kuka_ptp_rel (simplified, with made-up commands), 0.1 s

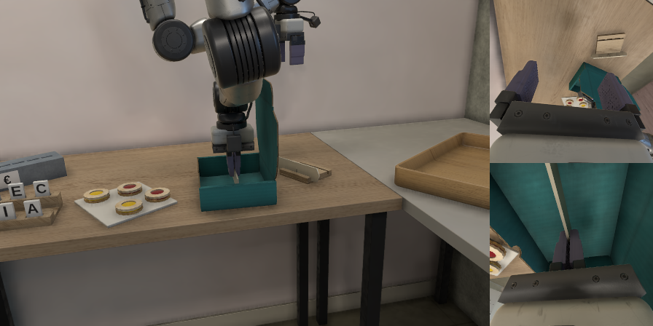R joints 8 16 -78 87 12 -74 0, 185 -15 853, -1 0 -100, 97 -26 0, 2. L joints 7 -6 -8 108 -5 -115 6, 421 154 1082, 0 0 -100, 0 -100 0, 94. Torso joints 652. Base. Camera -139 -894 1181, 35 88 -32, 92 -39 -4

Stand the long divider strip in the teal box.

R: PTP_REL {A1 -0.05, A2 -0.30, A3 -0.02, A4 -1.21, A5 -0.06, A6 0.91, A7 -0.15}
R: GRIP(0.0)
